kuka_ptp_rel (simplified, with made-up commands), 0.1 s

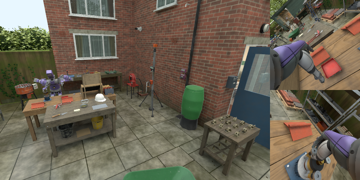R joints 151 21 -114 95 86 -97 124, 562 -114 978, -1 0 -100, 54 -84 -1, 18, tips 14 31 124, 24 63 125, 6 64 125, -10 41 61. L joints 135 64 -66 114 81 -96 48, 499 253 1097, 0 0 -100, -100 0 0, 72, tips 15 12 123, 15 -106 124, 6 -44 74, -10 -40 66. Torso joints 335. Base. Camera 4046 598 2097, -86 39 -34, 41 91 1

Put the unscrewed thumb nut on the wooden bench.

R: PTP_REL {A1 0.39, A2 3.59, A3 0.47, A4 4.19, A5 -3.86, A6 5.00, A7 -8.44}
R: GRIP(3.2)
R: SET_ring({ring_x 0.0, ring_y -0.1, ring_z -1.2})
L: PTP_REL {A1 -0.08, A2 0.05, A3 -0.02, A4 -0.14, A5 -0.02, A6 0.11, A7 -0.15}
